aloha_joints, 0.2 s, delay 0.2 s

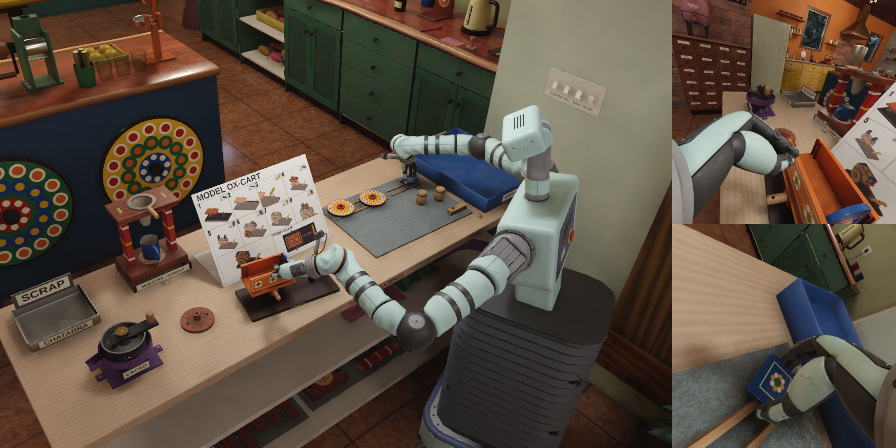R joints 73 56 -64 60 97 -121 146, 591 -434 823, -16 7 -98, 3 -100 -8, 57, tips 12 3 104, 18 73 105, 4 73 106. L joints 36 74 -20 100 46 -63 141, 642 435 974, 74 -35 -57, -43 -90 0, 0, tips 11 -38 103, 19 -41 105, 3 -43 105. Torso joints 194. Base. Camera -72 1488 2088, 36 -71 -60, -88 -48 4
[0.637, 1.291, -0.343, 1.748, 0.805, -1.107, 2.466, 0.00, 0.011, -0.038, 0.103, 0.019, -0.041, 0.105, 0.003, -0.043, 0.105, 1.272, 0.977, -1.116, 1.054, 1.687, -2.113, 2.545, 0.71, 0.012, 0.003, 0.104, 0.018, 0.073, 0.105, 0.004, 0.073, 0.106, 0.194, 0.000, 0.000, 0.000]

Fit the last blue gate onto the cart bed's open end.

[0.637, 1.292, -0.343, 1.748, 0.805, -1.107, 2.466, 0.00, 0.011, -0.040, 0.102, 0.020, -0.041, 0.105, 0.003, -0.042, 0.105, 1.296, 0.997, -1.112, 1.075, 1.726, -2.160, 2.566, 0.52, 0.013, 0.009, 0.104, 0.018, 0.070, 0.105, 0.004, 0.073, 0.105, 0.194, 0.000, 0.000, 0.000]
